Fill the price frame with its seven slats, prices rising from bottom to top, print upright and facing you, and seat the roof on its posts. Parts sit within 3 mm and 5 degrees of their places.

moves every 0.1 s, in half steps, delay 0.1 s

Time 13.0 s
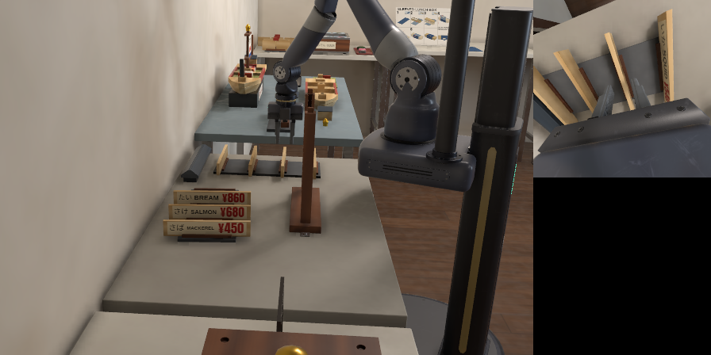C519 R519638728501600500600499494034e550505706

R500570500502500501466
R501550498
R501526498
R501510498500500500500
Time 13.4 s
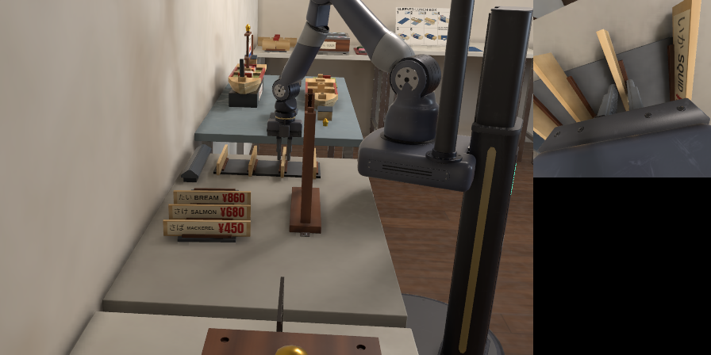C519 R518649728500600500600500494011e544513709

hold
hold
R500474494
R499444486500496500500
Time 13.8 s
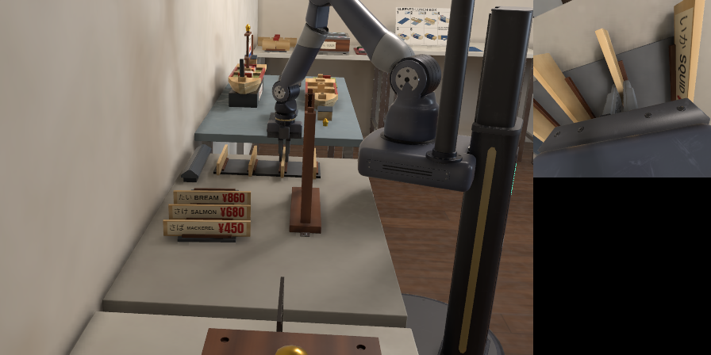C519 R518646727500600500600500494008e545512709

R496424468500482500500
R493418451500464500500
R489416440500450500500
R489418440498442499500
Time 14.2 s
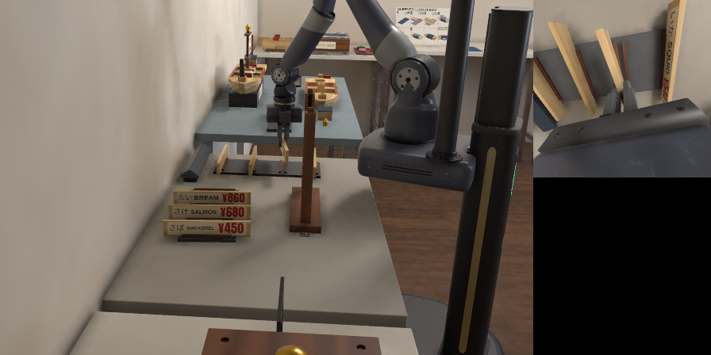C519 R516628716500600501597499524008e552498697

R491424444498440499500
R491428447498438499500
R492434448500438500500
R493438451500440500500
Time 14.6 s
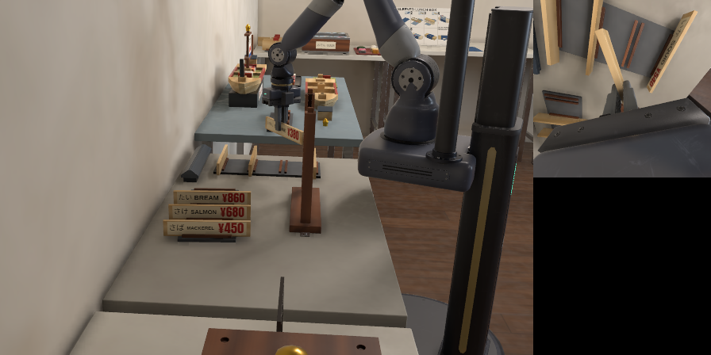C519 R514614706501600501579499561008e561489685

R493440454500440497500
R493442454500440497500
R494442452500440500500
R496444454500438500500
